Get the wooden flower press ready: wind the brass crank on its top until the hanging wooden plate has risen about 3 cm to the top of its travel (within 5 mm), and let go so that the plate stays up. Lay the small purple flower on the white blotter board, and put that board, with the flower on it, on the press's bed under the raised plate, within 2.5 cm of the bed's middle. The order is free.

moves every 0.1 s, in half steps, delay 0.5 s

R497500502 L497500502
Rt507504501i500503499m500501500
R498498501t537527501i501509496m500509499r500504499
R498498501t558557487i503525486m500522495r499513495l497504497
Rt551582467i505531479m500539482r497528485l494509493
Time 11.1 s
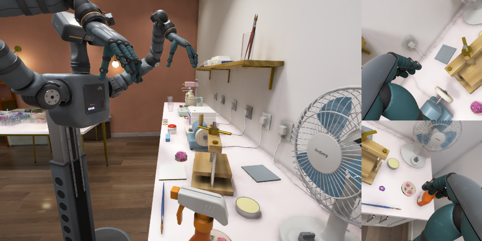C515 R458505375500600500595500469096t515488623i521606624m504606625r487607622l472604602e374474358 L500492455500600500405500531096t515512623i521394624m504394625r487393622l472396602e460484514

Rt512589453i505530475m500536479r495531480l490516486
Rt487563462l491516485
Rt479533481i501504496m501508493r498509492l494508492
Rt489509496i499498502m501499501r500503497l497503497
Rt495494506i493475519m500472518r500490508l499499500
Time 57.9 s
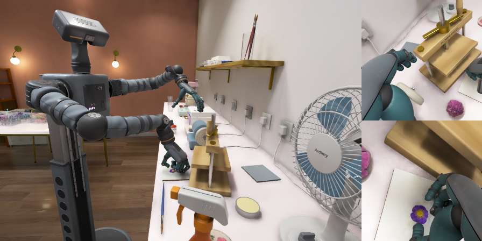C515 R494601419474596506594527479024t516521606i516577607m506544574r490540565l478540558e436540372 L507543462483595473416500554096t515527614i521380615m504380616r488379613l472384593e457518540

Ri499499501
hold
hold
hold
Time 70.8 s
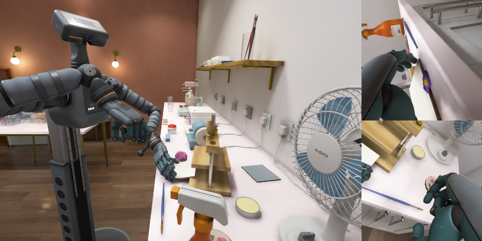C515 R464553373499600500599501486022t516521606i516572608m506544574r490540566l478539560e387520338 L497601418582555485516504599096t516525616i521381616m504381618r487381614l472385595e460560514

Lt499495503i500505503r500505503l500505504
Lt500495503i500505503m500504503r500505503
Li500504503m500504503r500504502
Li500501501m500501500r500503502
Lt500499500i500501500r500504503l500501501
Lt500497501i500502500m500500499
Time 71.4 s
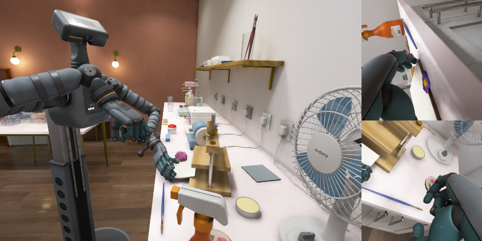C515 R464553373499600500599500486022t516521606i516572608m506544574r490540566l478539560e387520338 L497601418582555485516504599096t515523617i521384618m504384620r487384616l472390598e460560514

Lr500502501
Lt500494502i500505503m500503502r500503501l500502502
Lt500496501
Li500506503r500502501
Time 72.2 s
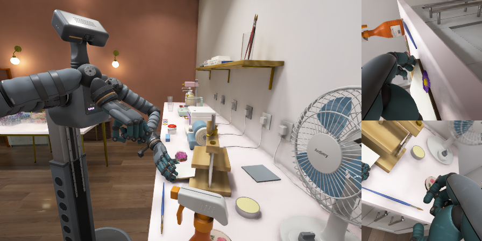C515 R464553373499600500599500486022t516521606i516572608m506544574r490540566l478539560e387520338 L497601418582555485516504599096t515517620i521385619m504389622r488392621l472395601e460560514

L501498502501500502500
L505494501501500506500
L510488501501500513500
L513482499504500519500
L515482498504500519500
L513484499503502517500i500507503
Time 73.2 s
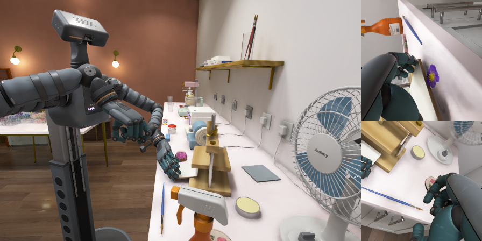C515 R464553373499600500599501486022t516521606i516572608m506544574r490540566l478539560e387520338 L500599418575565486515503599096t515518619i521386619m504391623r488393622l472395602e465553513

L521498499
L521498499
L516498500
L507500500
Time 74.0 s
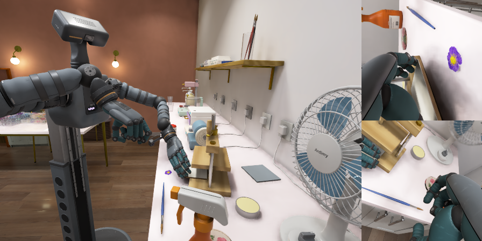C515 R464553373499600500599500486022t516521606i516572608m506544574r490540566l478539560e387520338 L508596416567573487516504599096t515518619i521386620m504391623r488393622l472395602e470545510

R504504511500492500500t500497500i500503499 Lt500498501i500504502
R509512523500482500500 Lt500499500i500501500
R514518531498474501500 Lt500501499i500499499m500499499r500499500l500499499
R518520538498468501500 L495498503t499502499i500499499m500498499r500498499l500498499
R520520542499464503500 L478494506t501503499i500498499m500497498r500497498l500497498
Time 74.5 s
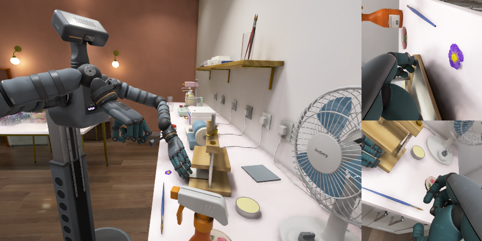C515 R464553373499600500599500486022t516521606i516572608m506544574r490540566l478539560e387520338 L509597416567573486516504599096t515518619i521386620m504391623r488393622l472395602e470544510

R519520540499464503500 L458486511t500503499i500497498m500497498r500497498l500497498
R519520540500466500500 L442478523501498502500t501506496i500494495m500491494r500490494l501494495
R519522540500466500500 L440472536502496503500t502506497i500495496m500491495l499489491
R518522543498464501500e539504512 L455468557502494508500t500505497i500497498m500493496r500493495
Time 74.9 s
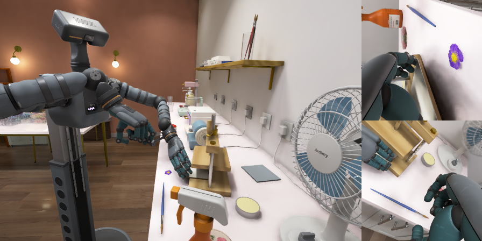C515 R467556378499600499600501502026t516519606i516575607m506544574r490540566l478539560e389521338 L509597416567573486516504599096t515519619i521385619m504390623r488393622l472395601e470544510

R520520542498464501500 L471466577502492511500r500494496
R521520539498466501500 L481464586503492512500r500496497e476452570
R519522540498466501500 L485462588503490512500e470446571
R519522540500464500500 L484462586503490512500
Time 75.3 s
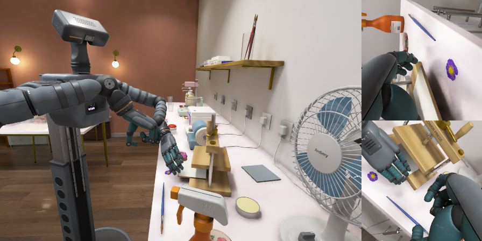C515 R472561386498600498596503529026t516519606i516575607m506544574r490540566l478539560e397524339 L499593420567574488515503599096t516524617i521381616m504384619r488386618l473391599e468545514

R518522538500464500500 L484464586504490514500
R518520538498466501500 L484464584504490514500
R519520540498466501500 L484466579503490512500
R518522538498464501500 L487472561501492509500
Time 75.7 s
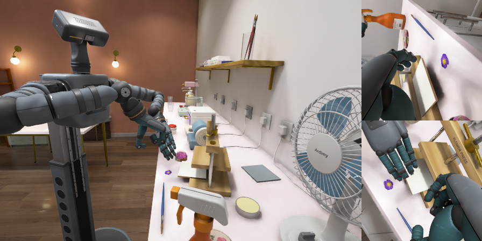C515 R477567396497600496582505557026t516519606i516575607m506544574r490540566l478539560e407525343 L492585439561579493508503600096t516527614i521379615m504379616r487378612l472384593e462536532

R518522538500464500500 L490480543501496506500
R519522535500466500500 L496490521502498503500
R518522534498466501500
R516524530498464501500
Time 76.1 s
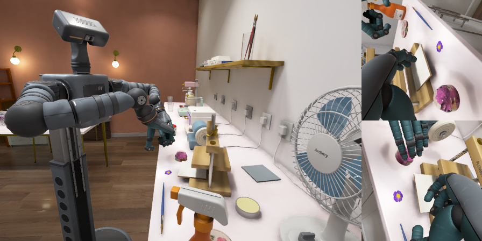C515 R482572405497600494564506577026t516519606i516575607m506544574r490540566l478539560e417529349 L489577458553585499500501600096t516527614i521379615m504379616r488378612l472384593e449527546

R512532528500464500500 L497498499
R507552519498466501500
R503568512498468501500
R500564504500474500500
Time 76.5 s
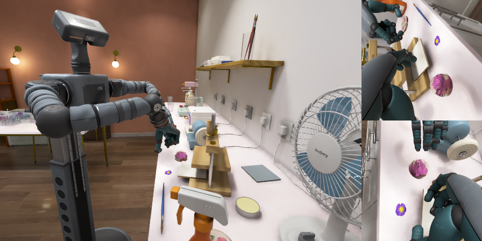C515 R487577413498600493541508591026t516519606i516575607m506544574r490540566l478539560e426532357 L488575464550586500498500600096t516527614i521379615m504379616r488378612l472384593e444525550

R497546499500482500500
R496522498500490500500
R497506499
Re504492502
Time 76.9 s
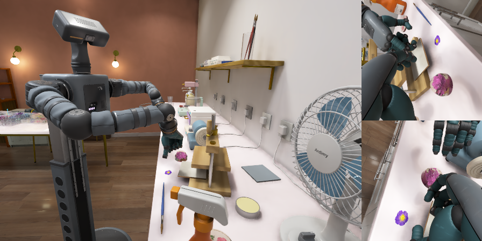C515 R489588418498600491515509598026t516519606i516575607m506544574r490540566l478539560e433538366 L488575464550586501498500600096t516527614i521379615m504379616r488378612l472384593e444525550

R497498499
hold
hold
hold
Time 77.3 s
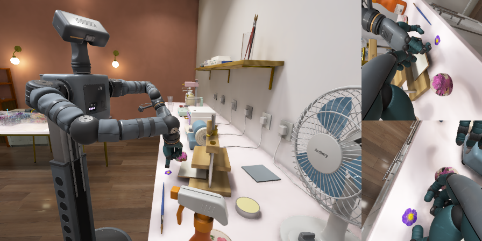C515 R489595418499600491506509599026t516519606i516575607m506544574r490540566l478539560e434541368 L488574464550586501498500600096t516527614i521379615m504379616r488378612l472384593e444525550

R496498498 L496500498
R497498495 L497498495
hold
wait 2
R496506500501494497500
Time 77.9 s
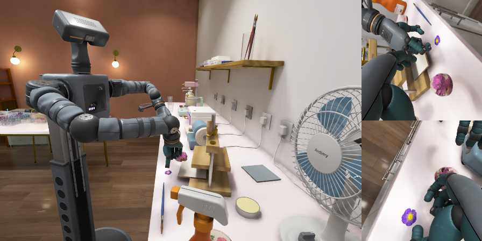C515 R489594418499600491506509599026t516519606i516575607m506544574r490540566l478539560e434540368 L488575464550586501498500600096t516527614i521379615m504379616r488378612l472384593e444525550

R496516500500486496500
R496522500500480493500
R496524500499476491500
R495522499500480493500
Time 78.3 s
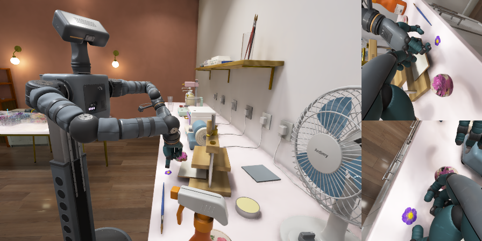C515 R489594418499600491506509599026t516519606i516575607m506544574r490540566l478539560e434540368 L488574463550586501498500600096t516527614i521379615m504379616r488378612l472384593e445525550

R496518500501486495500
R497514499
R497514499
R497516499
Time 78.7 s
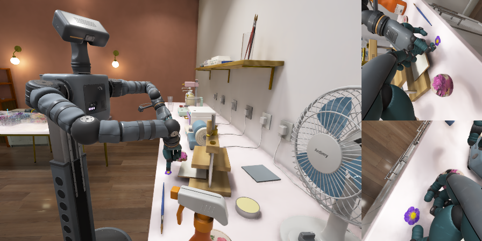C515 R489599418505600492492509599026t516519606i516575607m506544574r490540566l478539560e434542370 L488574463550586501498500600096t516527614i521379615m504379616r488378612l472384593e445525550

R496516498
R496508498
Ri500500501
hold
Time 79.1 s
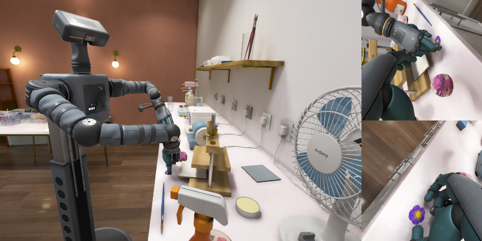C515 R489602418508599493486508599026t516519606i516575607m506544574r490540566l478539560e434544371 L488574463550586501498500600096t516527614i521379615m504379616r488378612l472384593e445525550

hold
Rt500505500i500496501
hold
Ri500496501
Ri500496501
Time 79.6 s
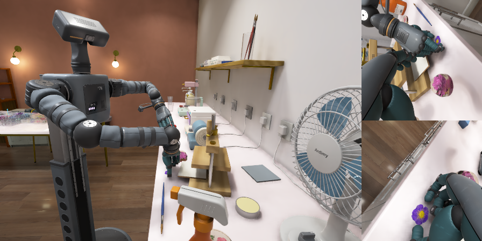C515 R489605418508599493486508599026t516519606i517575607m506544574r490540566l478539560e434545371 L488574463550586501498500600096t516527614i521379615m504379616r488378612l472384593e445525550

Ri500496501
Rt501502500i501496501
Rt501503500i501495500
Rt501504500i501495500
Ri499500500
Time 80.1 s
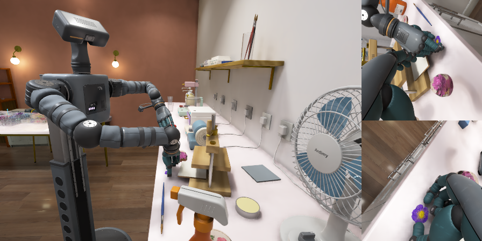C515 R489605418508599493486508599019t516523606i517570607m506544574r490540566l478539560e434545371 L488574463550586501498500600096t516527614i521379615m504379616r488378612l472384593e445525550

Rt500503500
Rt500503500
R496504498t500503500
R496504498t500503500
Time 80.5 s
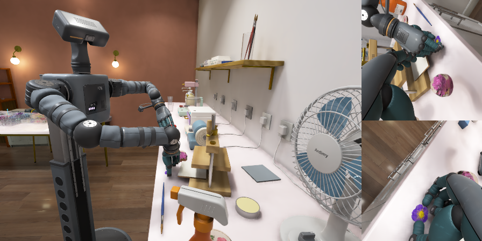C515 R489604419508599493486508599014t517526606i518566608m506544574r490540566l478539560e434545371 L488574463550586501498500600096t516527614i521379615m504379616r488378612l472384593e445525550

Rt500503500
hold
Rt501502500
R496506498
